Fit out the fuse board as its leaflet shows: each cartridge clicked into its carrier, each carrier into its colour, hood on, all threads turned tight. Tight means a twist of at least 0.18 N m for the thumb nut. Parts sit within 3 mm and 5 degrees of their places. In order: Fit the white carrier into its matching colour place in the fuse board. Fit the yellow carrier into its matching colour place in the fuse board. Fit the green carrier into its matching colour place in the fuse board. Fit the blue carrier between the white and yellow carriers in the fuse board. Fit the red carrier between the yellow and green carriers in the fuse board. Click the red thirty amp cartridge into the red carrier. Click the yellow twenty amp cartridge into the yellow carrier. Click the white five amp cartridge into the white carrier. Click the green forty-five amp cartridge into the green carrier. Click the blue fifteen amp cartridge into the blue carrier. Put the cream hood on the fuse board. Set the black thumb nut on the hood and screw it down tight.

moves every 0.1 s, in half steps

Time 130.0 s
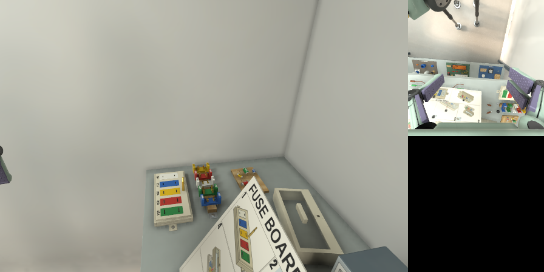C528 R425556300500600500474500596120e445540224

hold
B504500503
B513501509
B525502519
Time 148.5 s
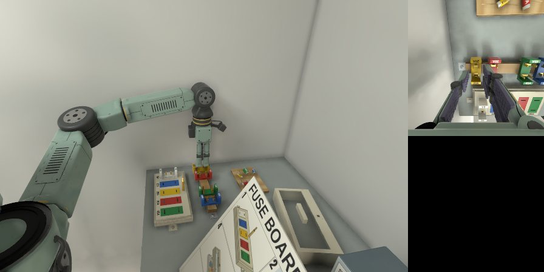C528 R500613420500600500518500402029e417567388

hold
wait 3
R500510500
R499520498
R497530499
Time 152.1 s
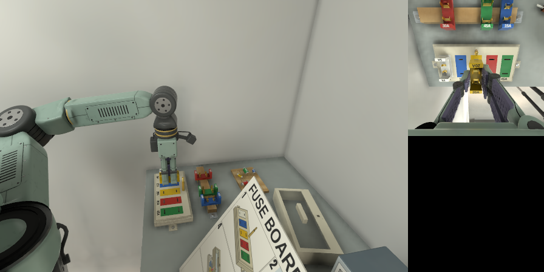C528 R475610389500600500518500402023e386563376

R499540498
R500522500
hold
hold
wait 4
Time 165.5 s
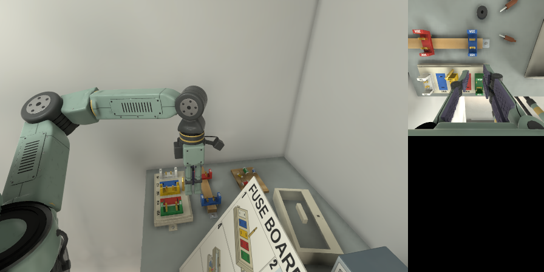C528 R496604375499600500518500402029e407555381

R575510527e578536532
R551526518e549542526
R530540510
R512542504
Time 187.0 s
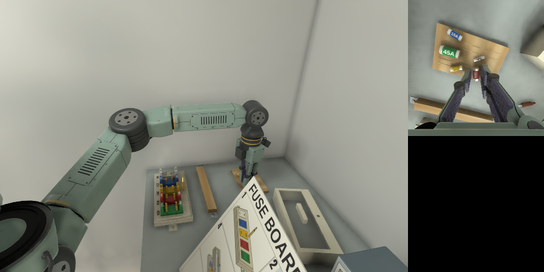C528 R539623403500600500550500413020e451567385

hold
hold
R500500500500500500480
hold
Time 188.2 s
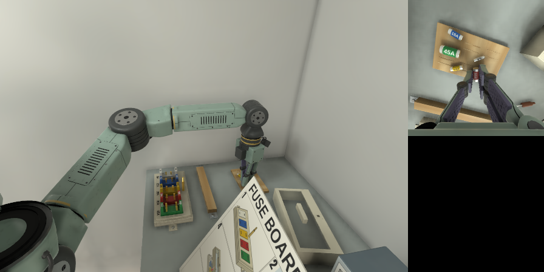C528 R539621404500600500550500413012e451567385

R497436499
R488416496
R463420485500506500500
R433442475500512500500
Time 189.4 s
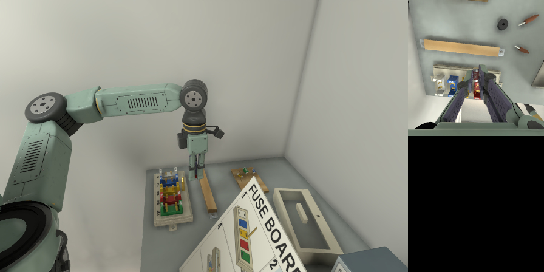C528 R495603386501600501528501404012e406556381

R405502464497516502500
R417508468498516501500
R439524476498510501500
R464540487
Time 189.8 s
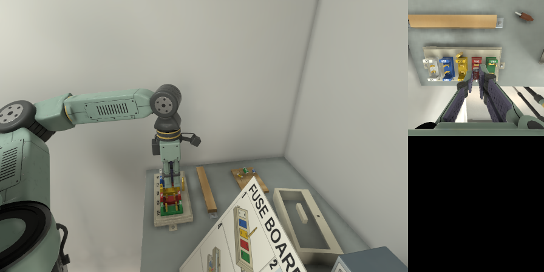C528 R477606379500600500519500402012e389559376

R484544493
R496536498
R500522500
hold
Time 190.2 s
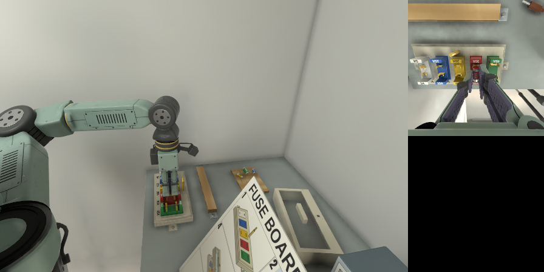C528 R476612379500600500518500402012e387563376

hold
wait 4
R500506500
R500510500
R500512500
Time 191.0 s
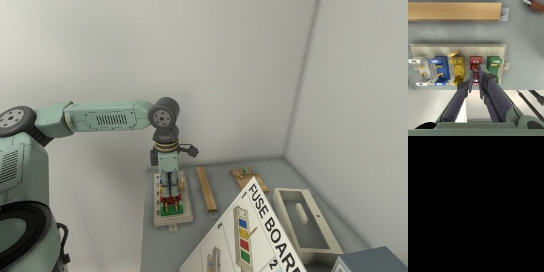C528 R476613379500600500519500402012e387563376

R499512498
R499508498
hold
hold
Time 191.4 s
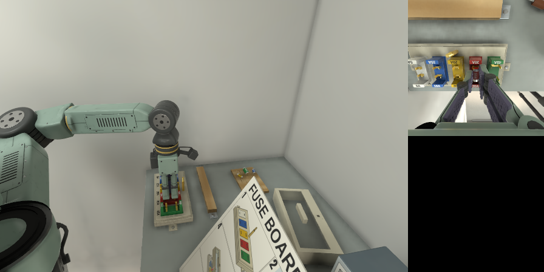C528 R476615379500600500519500402012e387564376

R501500502500500500510
R501500502500500500505
R500500500
hold
R500498500
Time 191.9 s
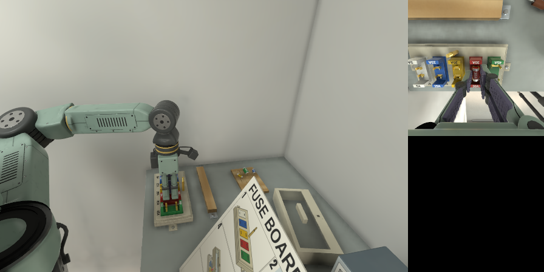C528 R476615379500600500519500402017e387564377

R500492500
R500484500500500500483
hold
hold
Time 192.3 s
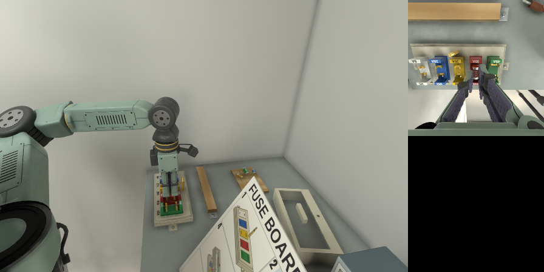C528 R476613379500600500519500402006e387563376

hold
hold
R500504500
R500510500
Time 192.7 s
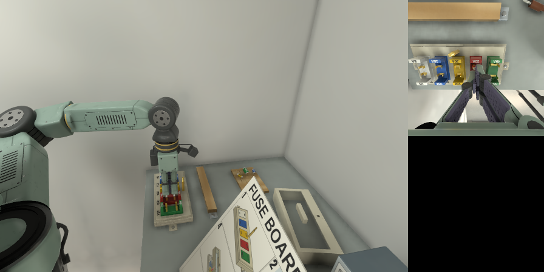C528 R476613379500600500519500402000e387563376

R500514500
R500514500
R500514500
R500516500
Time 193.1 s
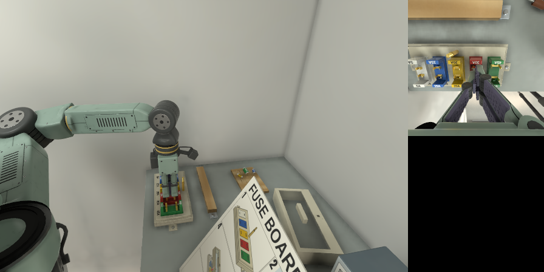C528 R476615379500600500519500402000e387564377

R500512500
hold
hold
R500492500
R503472501500502500510
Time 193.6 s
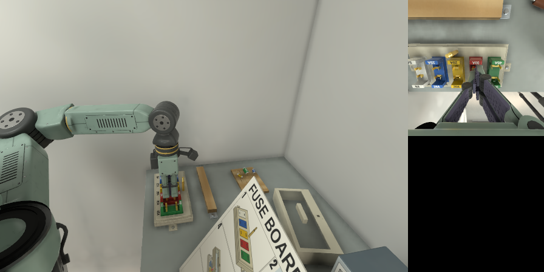C528 R476616379500600500519500402000e387564377

R515446510500506500514
R533436520500512500500
R563454534500528500500
R585482547500544500500
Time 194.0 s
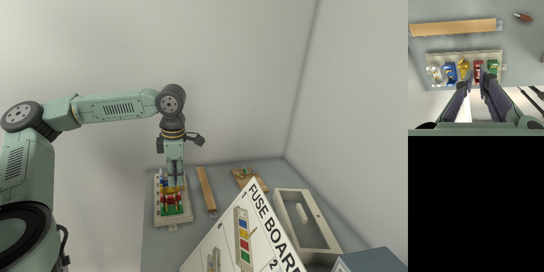C528 R481605382500600500512500401014e394560379

R597500556500550500500
R597502556500548500500
R600500556502548499500
R600502556502548499500
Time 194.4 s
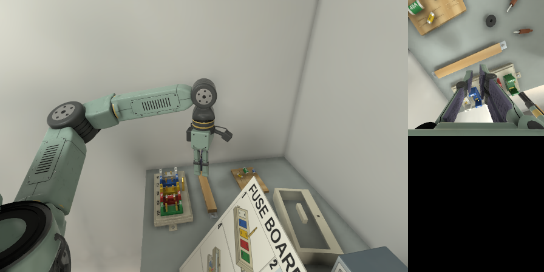C528 R503604394500600499473499404014e416563386

R598502557503548498500
R598502557503550498500
R600500556502550499500
R595504552502548499500
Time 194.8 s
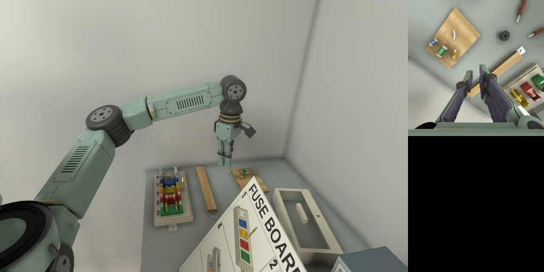C528 R524604406499600498441498419014e439566387

R574512541503538498500
R551524530503528498500
R531540521503516498500
R516552511
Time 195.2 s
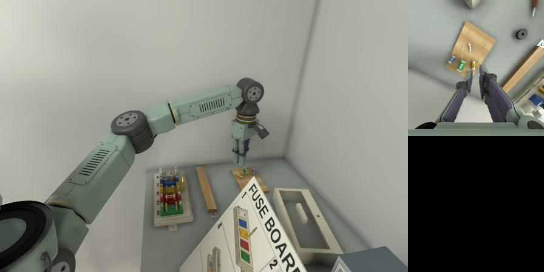C528 R536609413499600499426499433014e453569385

R508550505
R501542502
R500524500
hold
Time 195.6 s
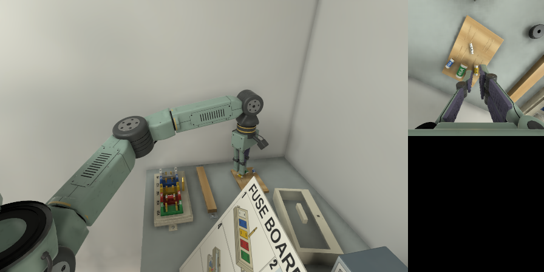C528 R537617414500600500425500433014e452573387

hold
hold
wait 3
R500508500500502500500
R500516500
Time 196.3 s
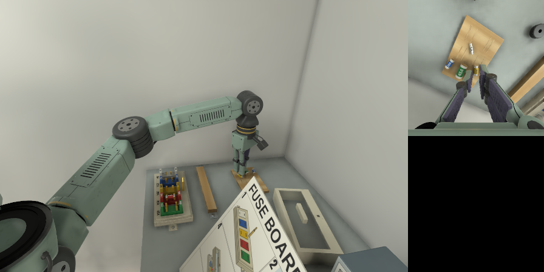C528 R537618414500600500425500434014e452573387

R500522500500504500500
R500522500500504500500
R498520501500504500500
R498518501498504501500
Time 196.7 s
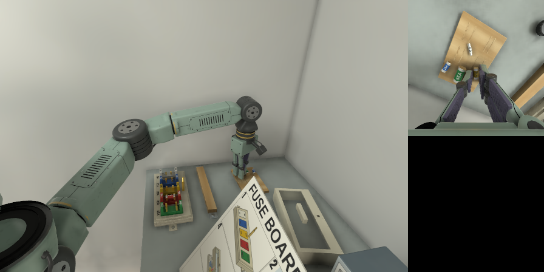C528 R537622414500600500423500436014e451576388

R500512500
hold
hold
R500498500500500500486
hold
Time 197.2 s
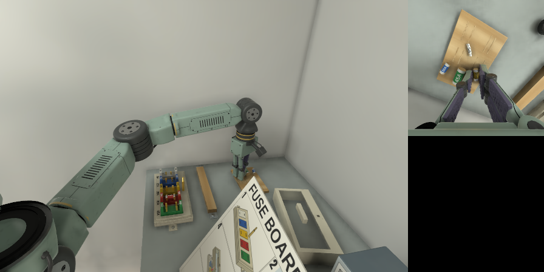C528 R537624414500600499423499437014e452576388

R500500500
hold
hold
hold
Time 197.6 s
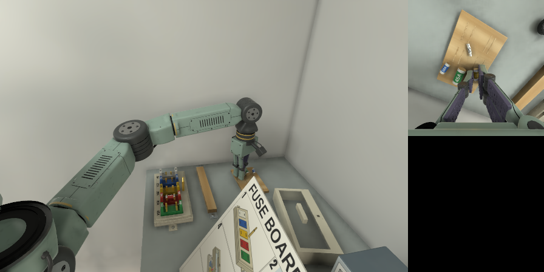C528 R537623414500600499423499437010e452576388

hold
hold
R500484500
R500464500
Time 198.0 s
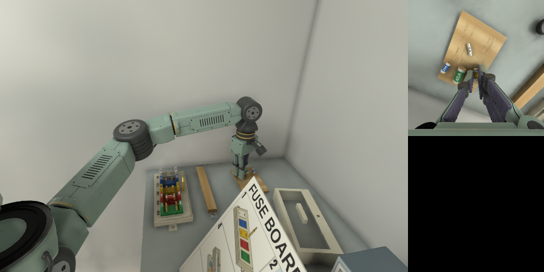C528 R537621414500600499423499437009e452576388

R497430499
R488412496502498499500
R466416486500484500500
R439444476500470500500
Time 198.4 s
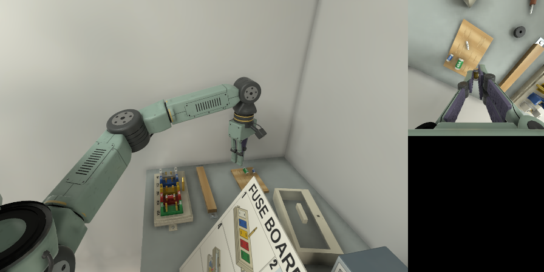C528 R533607412500600500426500433009e450568386

R419472470500458500500
R403490463498450501500
R398498459497448502500
R395500458498448501500
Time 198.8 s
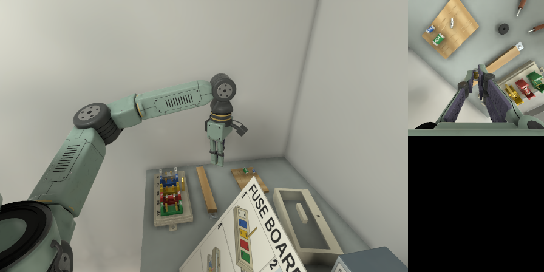C528 R515603405500600501452501413009e428564388

R395502458498448501500
R393502459498448501500
R393500459496446500500e394498476
R398500459496448500500
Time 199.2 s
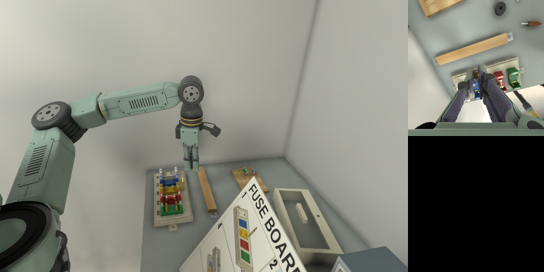C528 R493603397501600501487501401009e405562384

R407504463498448501500
R420508469499452503500
R444524478498470501500
R467540488
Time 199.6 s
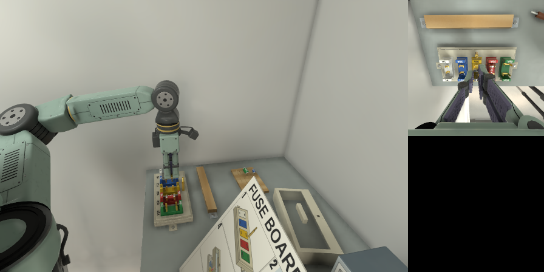C528 R476606390501600501518500402009e389562377

R484546493498498501500
R495538499
R500522500
R500508500
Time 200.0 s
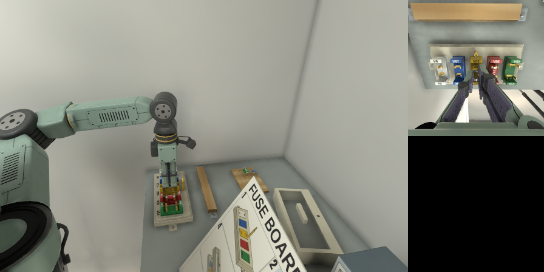C528 R475613389500600500519500402009e386565377

hold
hold
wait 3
R500506500
R500510500
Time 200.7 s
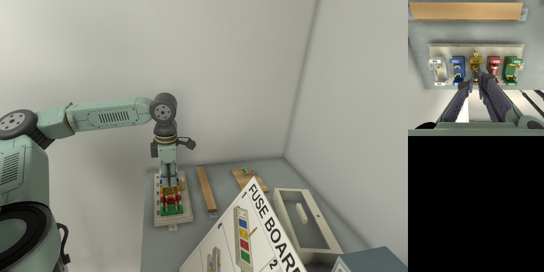C528 R474613389500600500519500402009e386566377

R500514500
R500512500
R500508500
hold
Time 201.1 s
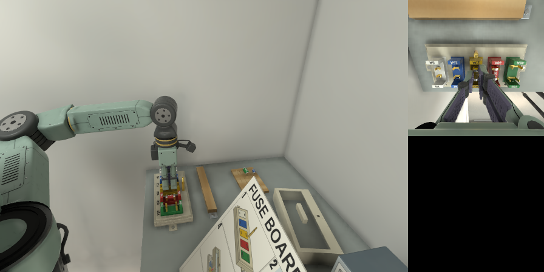C528 R474616389500600500519500402009e386567377

hold
hold
R500500500500500500510
R500500500500500500505
hold
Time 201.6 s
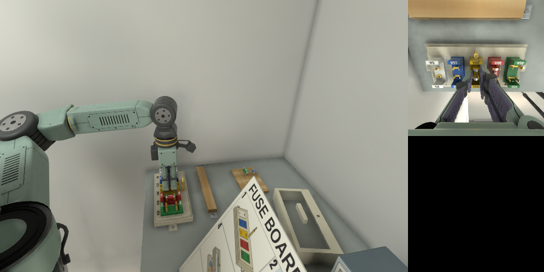C528 R474616389500600500519500402015e386567377

hold
R500496500
R500488500
R500486500500500500485
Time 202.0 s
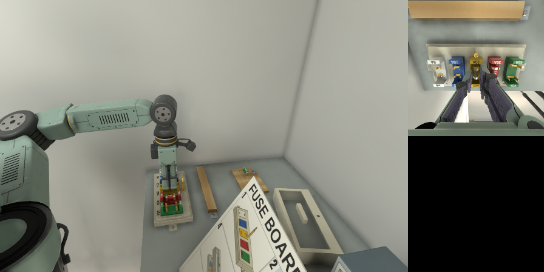C528 R474614389500600500519500402014e386566377

hold
hold
hold
R500504500
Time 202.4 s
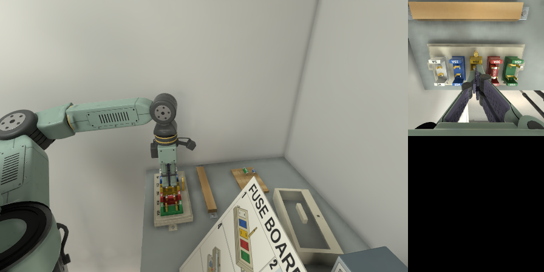C528 R474614389500600500519500402000e386566377

R500508500
R500512500
R500512500
R500514500
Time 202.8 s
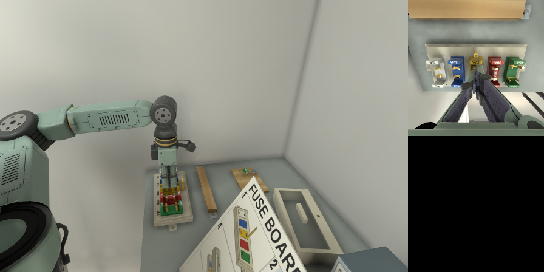C528 R474615389500600500519500402000e386567377

R501516502
R501516502
hold
hold
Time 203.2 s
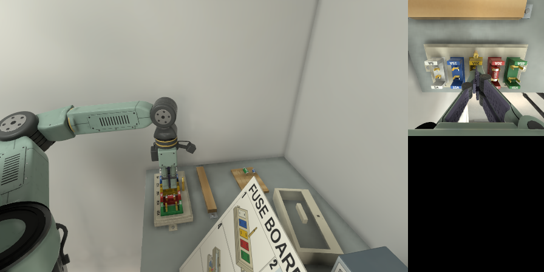C528 R474616389500600500519500402000e386567377

R501494502
R501474502500500500510
R514446503500502500512
R529434506500504500500
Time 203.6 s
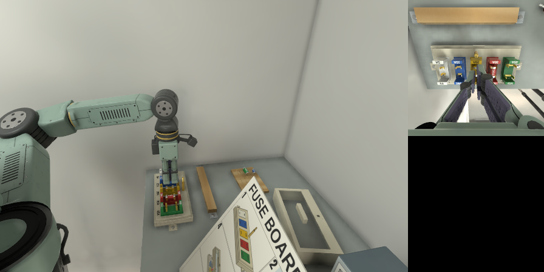C528 R476609390500600500518500402006e387565377

R551452511500516500500
R569480517500530500500
R588496521500538500500
R601500523500538500500
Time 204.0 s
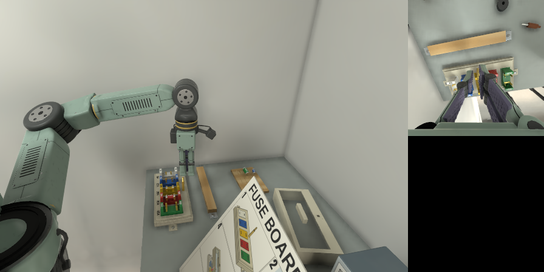C528 R492604393500600499496499400012e401562382

R611500524502540499500
R609500525502540499500
R608500523502540499500
R611502524502540499500
